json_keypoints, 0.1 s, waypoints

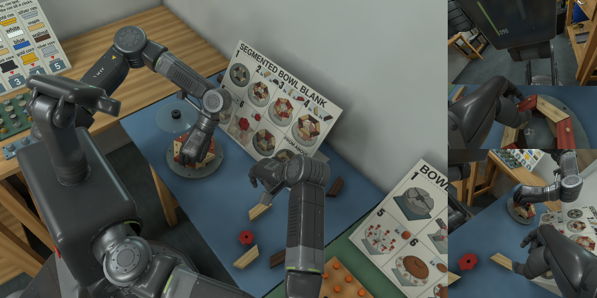R 422 -202 127, 0 0 -100, -3 100 0, 22, tips 15 22 124, 15 73 125, 6 44 74, -10 40 66, -21 39 59. L 337 55 63, -11 25 -96, 87 50 3, 11, tips 17 -28 124, 15 -64 125, 7 -45 63, -10 -43 56, -22 -42 51. Base. Camera 59 -530 931, 36 50 -79, 80 -59 -1
{"right": {"points": [421.6, -202.2, 247.0, 422.5, -222.6, 126.9, 421.1, -181.0, 127.0], "thumb": [14.6, 21.5, 124.3], "index": [15.4, 72.6, 125.5], "middle": [6.4, 43.8, 74.4], "ring": [-10.0, 40.3, 66.1], "little": [-21.4, 39.3, 59.2]}, "left": {"points": [349.9, 25.6, 178.7, 350.3, 63.0, 63.6, 323.2, 47.4, 62.8], "thumb": [17.1, -27.9, 124.0], "index": [15.2, -63.6, 124.9], "middle": [6.8, -44.8, 62.8], "ring": [-10.5, -42.6, 55.9], "little": [-21.9, -41.6, 50.9]}, "base": [0.0, 0.0, 0.000]}

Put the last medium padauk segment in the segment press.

{"right": {"points": [421.3, -202.0, 247.3, 422.6, -222.5, 127.3, 421.2, -180.9, 127.4], "thumb": [14.8, 20.9, 124.3], "index": [15.4, 72.5, 125.4], "middle": [6.4, 43.6, 73.8], "ring": [-10.0, 40.3, 65.7], "little": [-21.3, 39.3, 59.3]}, "left": {"points": [350.4, 23.5, 172.4, 345.7, 59.4, 57.5, 328.4, 49.4, 56.9], "thumb": [17.1, -42.9, 120.0], "index": [17.6, -50.4, 120.5], "middle": [6.7, -44.9, 62.8], "ring": [-10.7, -42.8, 55.5], "little": [-21.5, -41.5, 50.9]}, "base": [-0.2, 0.1, 0.000]}
